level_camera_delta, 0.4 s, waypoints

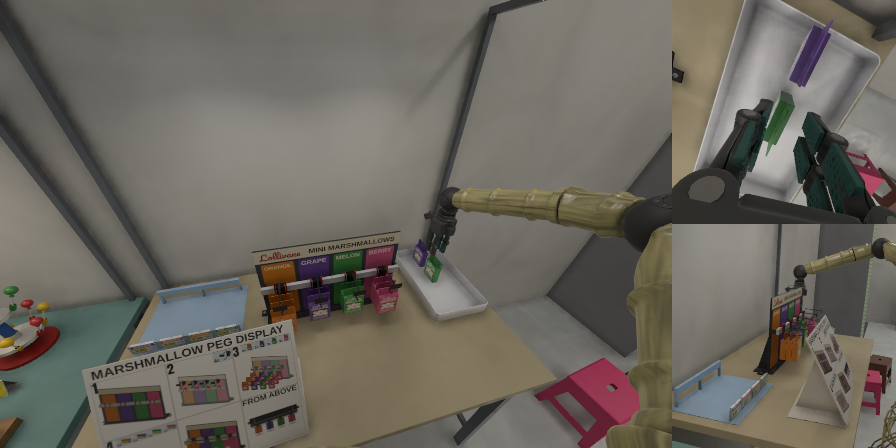R 421 603 736, 0 100 0, 94 0 35, 36. Base. Camera 760, 0 55 84, 100 0 0

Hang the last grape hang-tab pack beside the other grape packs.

R497494532500436500501 B500500500
